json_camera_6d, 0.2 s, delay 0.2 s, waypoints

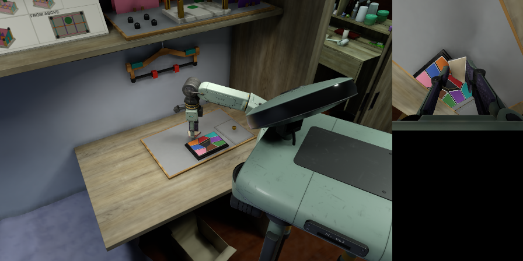R -14 4 1361, 2 77 64, 11 -64 76, 35. Base. Camera 943, -2 -77 -63
{"arm": {"position": [-0.014, 0.004, 1.361], "rotation": [-0.994, -0.059, 0.097, 0.112, -0.639, 0.761], "gripper": 0.035}, "base": [0.000, 0.000, 0.000]}

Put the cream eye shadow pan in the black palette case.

{"arm": {"position": [0.041, 0.025, 1.335], "rotation": [-0.838, 0.359, -0.412, -0.546, -0.521, 0.656], "gripper": 0.030}, "base": [0.000, 0.000, 0.000]}
